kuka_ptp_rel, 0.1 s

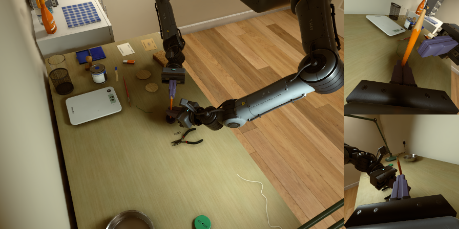R joints 57 15 -110 87 27 -10 -119, 481 194 890, 46 88 -15, 89 -47 1, 0. L joints 64 63 -115 95 11 22 -109, 497 217 824, 42 -79 -43, -83 -54 18, 6. Torso joints 494. Base. Camera 774 869 1611, -26 -61 -75, -92 40 0

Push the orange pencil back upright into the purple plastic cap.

R: PTP_REL {A1 -3.02, A2 -0.75, A3 -0.23, A4 -0.86, A5 5.33, A6 0.41, A7 -2.91}
R: GRIP(38.0)
L: PTP_REL {A1 1.54, A2 0.27, A3 -0.88, A4 1.07, A5 -2.09, A6 -1.01, A7 -2.86}
L: GRIP(3.9)
